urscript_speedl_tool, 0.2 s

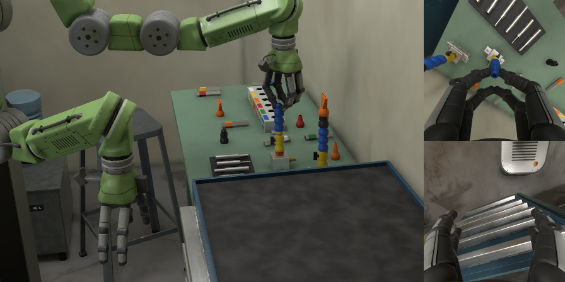R -200 722 1177, 0 100 0, 22 0 98, 126, tips 18 -74 147, 18 74 147, -18 74 147, -18 -74 147. L 155 660 1695, 0 100 0, -71 0 71, 9, tips 18 13 146, 18 -12 147, -18 -5 145, -18 5 145. Base. Camera 835, -2 41 91, 100 5 0

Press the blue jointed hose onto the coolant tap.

speedl(in_tool([0.000, 0.000, 0.000, 0.00, 0.00, 0.00]), a=5) # right
rq_move(0) # right
set_thumb([0.000, 0.000, 0.000]) # right
set_index([0.000, 0.000, 0.000]) # right
set_middle([0.000, 0.000, 0.000]) # right
set_ring([0.000, 0.000, 0.000]) # right
speedl(in_tool([0.002, 0.000, 0.063, 0.00, 0.00, 0.00]), a=5) # left
rq_move(255) # left
set_thumb([0.000, 0.000, 0.000]) # left
set_index([0.000, 0.000, 0.000]) # left
set_middle([0.000, 0.000, 0.000]) # left
set_ring([0.000, 0.000, 0.000]) # left
set_base([0.000, 0.000, 0.00])
